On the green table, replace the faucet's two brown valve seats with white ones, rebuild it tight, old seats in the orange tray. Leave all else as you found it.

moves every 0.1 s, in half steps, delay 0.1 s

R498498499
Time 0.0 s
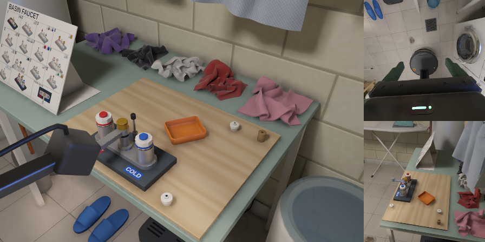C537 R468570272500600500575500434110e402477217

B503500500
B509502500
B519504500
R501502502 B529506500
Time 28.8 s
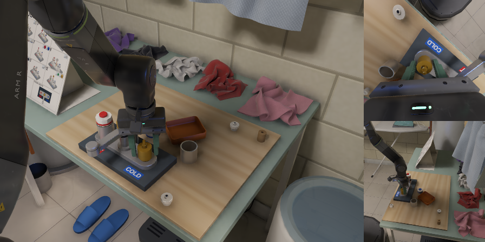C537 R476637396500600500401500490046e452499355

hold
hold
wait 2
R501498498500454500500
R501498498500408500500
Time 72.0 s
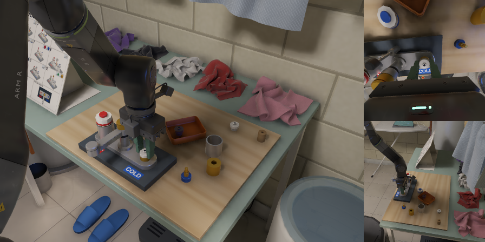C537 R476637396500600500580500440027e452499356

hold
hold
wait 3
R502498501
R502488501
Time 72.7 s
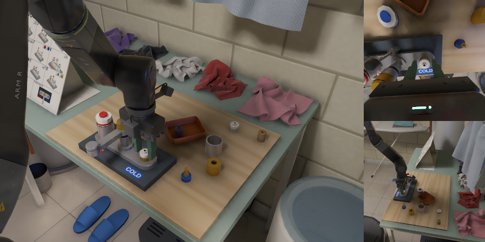C537 R476638396500600500580500440038e452499356

R502476499
R508466494
R517464490500500500505
R542478483
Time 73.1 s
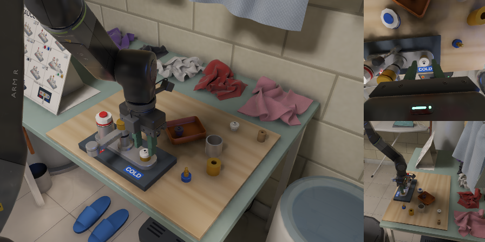C537 R478632395500600500580500440038e452496351

R568496474
R582510467
R584518468
R572520473
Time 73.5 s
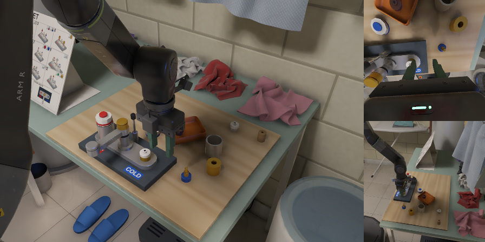C537 R492632390500600500580500440043e462497350

R556520479
R535516485
R521514492
hold
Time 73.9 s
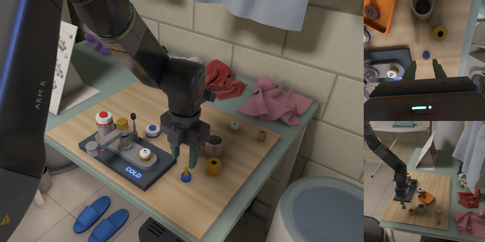C537 R503636386500600500580500440043e468500351

R503502497
hold
hold
hold
R501508498
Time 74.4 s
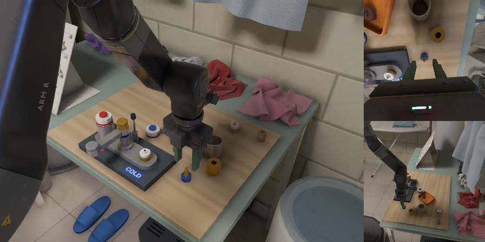C537 R503637386500600500580500440043e468500351

R501518498
R501532498
R501542498
R501542498
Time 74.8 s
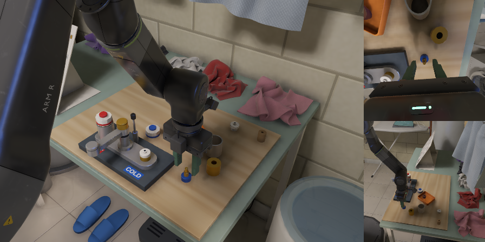C537 R503643386500600500580500440043e470504355

R501534498
R501524498
R501514498
R501508498
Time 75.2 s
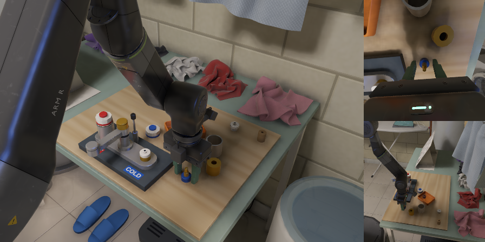C537 R503649386500600500580500440043e472508358

R501502498
hold
R501498498502502501478
hold
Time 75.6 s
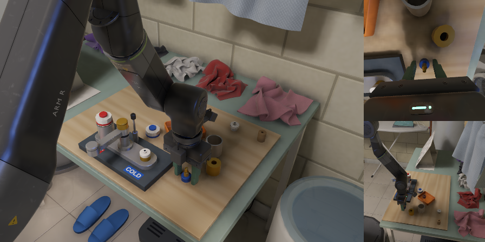C537 R503649386500600500579500439043e472508358

R501500498500500500500
hold
hold
hold
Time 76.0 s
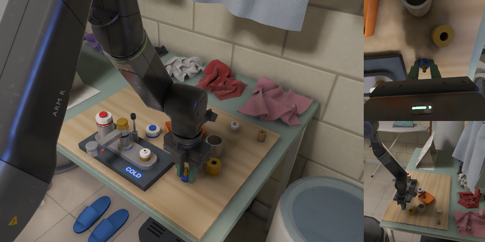C537 R503649386500600500579500439026e472508358

hold
R501498498500500500492
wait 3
R501488498
R498474499
R489458503
R473446509
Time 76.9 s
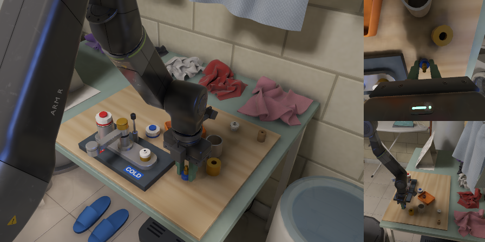C537 R503646386500600500579500439026e470504355

R449442517
R431444524
R421450527
R423458528
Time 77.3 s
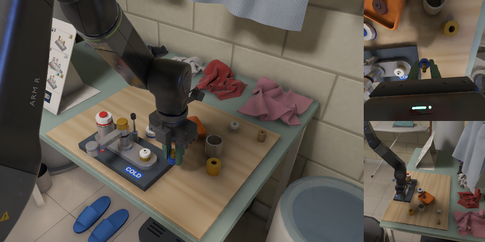C537 R491633391501600500579500439026e458496350

R433472522
R448486516
R468502510
R486512504
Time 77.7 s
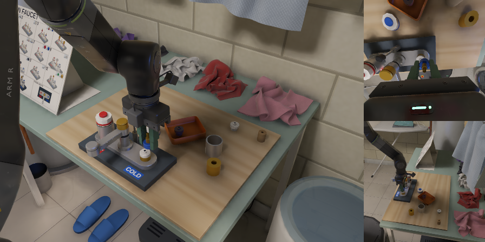C537 R477628395500600500579500439026e451494349

hold
hold
hold
hold
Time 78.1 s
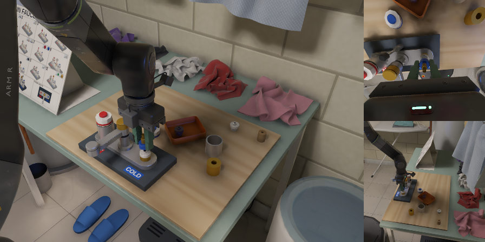C537 R476630396500600500579500439026e451495350

R502506501
R502514501
R501518498
R501516498
R501514498
